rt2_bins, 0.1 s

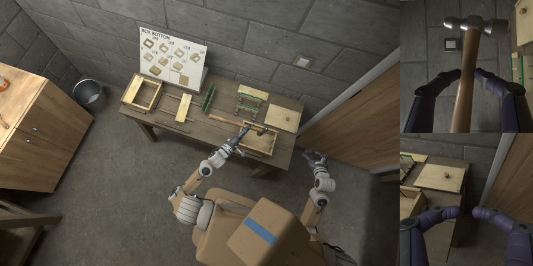R 520 -216 205, 81 12 -58, 14 -99 0, 15, tips 0 -16 130, 0 16 131. L 500 150 275, 91 -43 0, 0 0 -100, 16, tips 0 18 146, 0 -14 146. Base. Camera 49 241 1385, 29 12 -95, 34 -94 -1

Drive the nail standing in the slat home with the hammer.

0 128 129 128 128 128 128 224 128 128 128 128 128 128 128 129 128 128 128 128 254 128 128 128 128 128 128 128 128 128
